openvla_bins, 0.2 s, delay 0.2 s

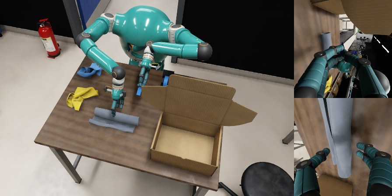R -171 67 1339, -11 84 54, 26 -50 83, 67, tips 0 -43 145, 12 42 146, -12 42 147. L -34 -75 1298, -25 94 -25, -14 -29 -95, 0, tips 0 2 145, 12 -6 147, -12 -2 146. Base. Camera 1184, 1 -60 -80

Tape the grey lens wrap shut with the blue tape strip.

128 128 129 128 128 128 137 128 128 128 128 128 128 128 128 128 129 125 128 127 130 129 0 128 128 128 128 128 128 128 128 128 128 128 128
